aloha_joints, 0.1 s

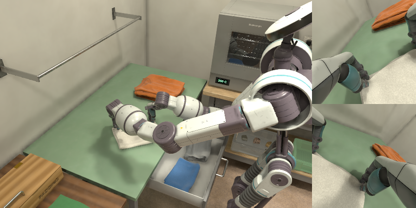R joints 33 2 -25 92 -23 -96 64, 709 -95 833, 0 2 -100, 70 -71 -2, 0, tips 22 46 154, 30 66 156, 6 63 154. L joints 69 19 -64 52 72 -49 -25, 882 65 831, -1 1 -100, -69 72 2, 0, tips 23 -45 153, 34 -63 155, 7 -60 153. Torso joints 550. Base. Camera 107 1175 1938, 34 -75 -57, -91 -42 1
[1.212, 0.331, -1.111, 0.901, 1.259, -0.852, -0.434, 0.00, 0.023, -0.045, 0.153, 0.034, -0.063, 0.155, 0.007, -0.060, 0.153, 0.581, 0.038, -0.430, 1.602, -0.394, -1.683, 1.117, 0.00, 0.022, 0.046, 0.154, 0.030, 0.066, 0.156, 0.006, 0.063, 0.154, 0.550, 0.000, 0.000, 0.000]

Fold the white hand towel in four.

[1.215, 0.320, -1.109, 0.882, 1.262, -0.850, -0.444, 0.32, 0.021, -0.018, 0.154, 0.031, -0.094, 0.156, 0.006, -0.097, 0.155, 0.586, 0.040, -0.425, 1.594, -0.390, -1.676, 1.115, 0.32, 0.022, 0.020, 0.154, 0.030, 0.097, 0.156, 0.006, 0.098, 0.156, 0.550, 0.000, 0.000, 0.000]
